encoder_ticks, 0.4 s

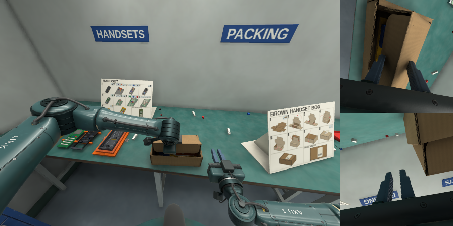R joints 42 55 -95 131 -46 -82 103, 431 -190 129, 99 -1 -12, 1 100 1, 15. L joints 89 17 -103 107 56 -79 5, 475 10 126, 49 0 -87, 87 -1 49, 45. Torso joints 364. Base. Camera 117 3 550, 82 2 -57, 3 -100 0
2524,2678,972,3540,1530,1110,3215,15,3066,2246,880,3260,2683,1147,2108,45,364,0,0,2048

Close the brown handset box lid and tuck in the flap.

2524,2678,973,3540,1530,1110,3215,15,3060,2243,867,3271,2648,1145,2131,44,364,0,0,2048
